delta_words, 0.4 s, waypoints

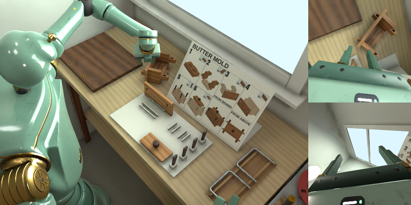R 182 695 286, 43 -61 67, 51 77 37, 110. L -30 918 1046, -4 93 37, 99 0 12, 44. Base. Camera 1079, 1 76 65, 100 -1 0

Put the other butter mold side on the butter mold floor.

R right 0 L right 12 down 14 near 94 ccw 28 B500500500
